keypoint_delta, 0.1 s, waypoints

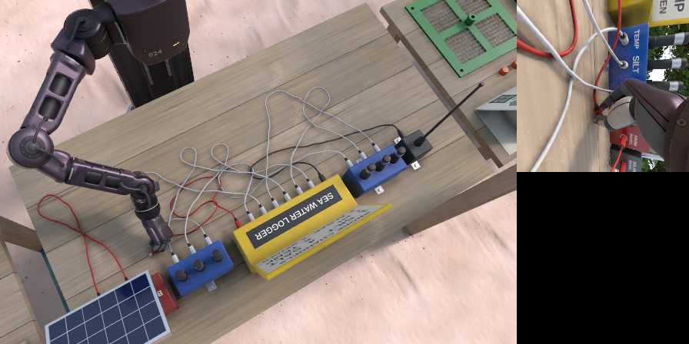R -216 1219 176, -34 79 -52, 84 0 -55, 1, tips 12 30 105, 13 51 106, 5 37 58, -8 34 52, -17 33 47. Base. Camera 1231, 5 95 31, 100 -6 0

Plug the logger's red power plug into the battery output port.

R490499497503501498496501503t502512496i502487496m500500498r500500499l500500498 B500500500
